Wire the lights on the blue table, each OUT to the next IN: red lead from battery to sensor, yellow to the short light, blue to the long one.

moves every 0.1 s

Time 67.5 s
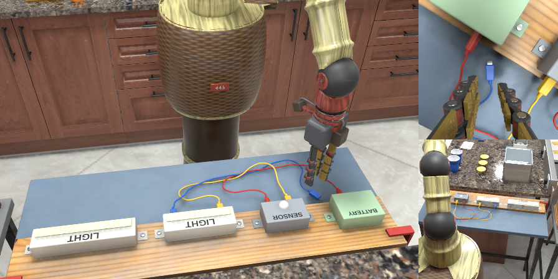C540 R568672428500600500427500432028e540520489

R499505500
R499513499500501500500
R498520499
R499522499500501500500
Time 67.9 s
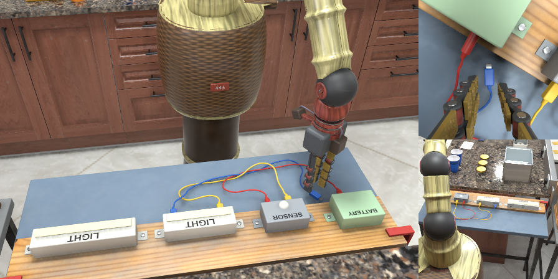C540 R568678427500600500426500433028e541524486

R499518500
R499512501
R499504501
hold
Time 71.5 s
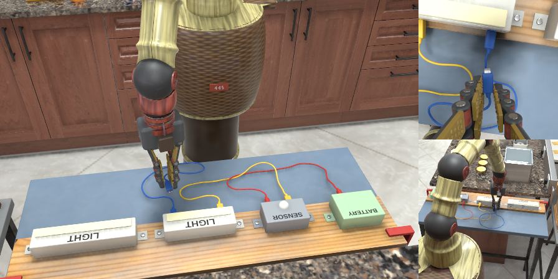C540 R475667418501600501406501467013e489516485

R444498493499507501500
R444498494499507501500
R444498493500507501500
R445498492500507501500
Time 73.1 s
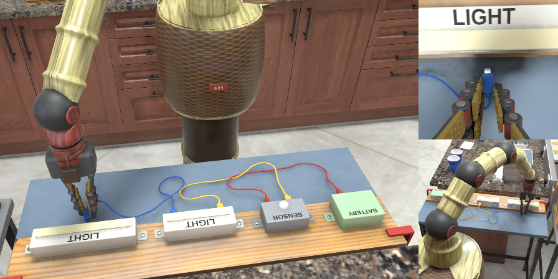C540 R432676405500600500402500482013e465536477

R502498501
R503498501
hold
hold
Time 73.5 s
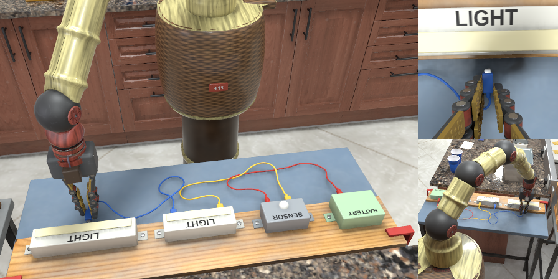C540 R433676405500600500402500482013e465536477

hold
R501498498
R502498494
R503498492
R503498492
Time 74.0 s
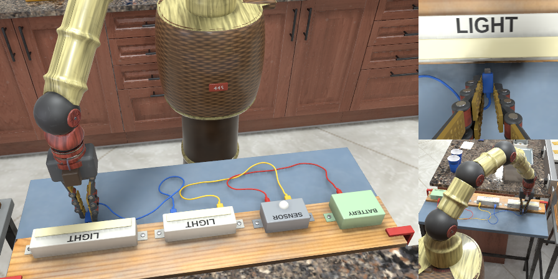C540 R433676402500600500402500482013e465537476

R502497493
R502497495
R501498496
R501498496
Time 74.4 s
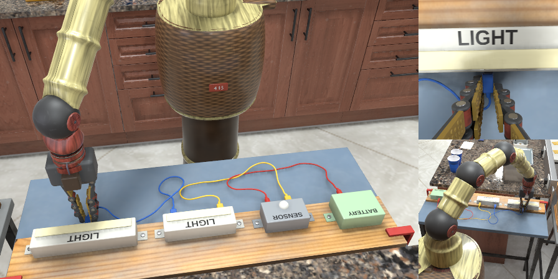C540 R434676400500600500402500482013e466539474

R502498495
R502498494
R503497492
R503497490
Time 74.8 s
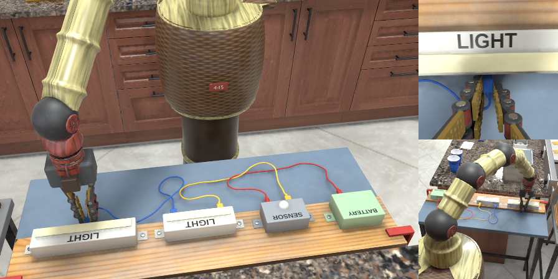C540 R434676399500600501402500482013e466540474

hold
hold
R502497495
hold
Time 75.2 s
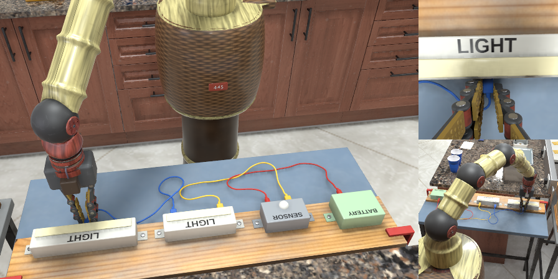C540 R434676398500600501402500482013e466541473

hold
R502497499
R501497503
R501497504
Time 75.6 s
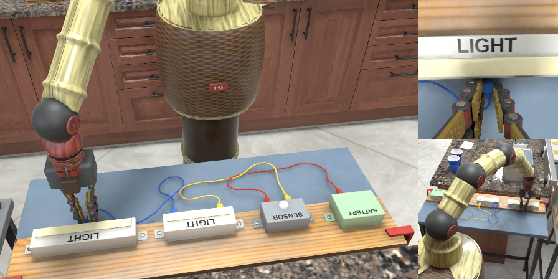C540 R434676398500600500402500482013e466540473

hold
hold
R502497502500500500513
R502497500500500500518
hold
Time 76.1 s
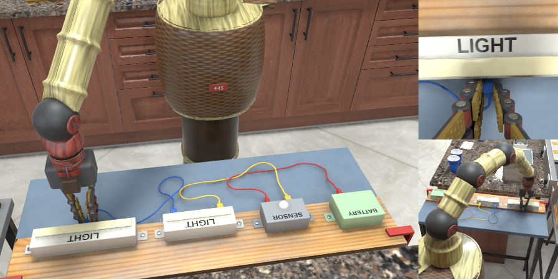C540 R434676398500600500402500482013e466540474

hold
hold
hold
hold
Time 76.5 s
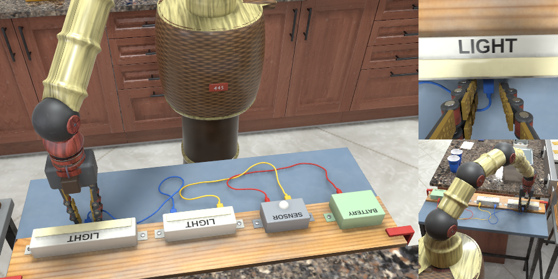C540 R434676397500600500402500482032e466540474

R501496502500500500538
R500489504
R500479508
R499467512
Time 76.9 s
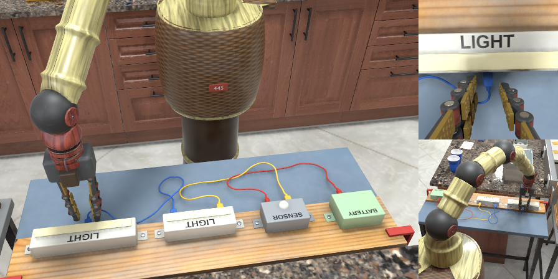C540 R434672399500600500402500482033e466536475

R499459517
R497456522500501500500
R497458525
R497463524
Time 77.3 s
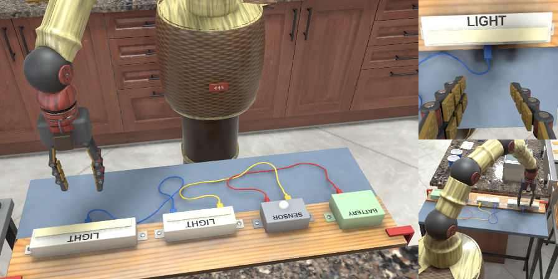C540 R432654408500600499401500483068e467521484

R498469520
R499478515
R499485510
R500492506501501500500
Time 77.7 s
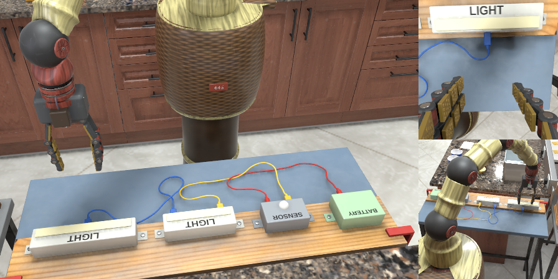C540 R431646413500600500401500483070e468513489

R500496503
hold
hold
hold
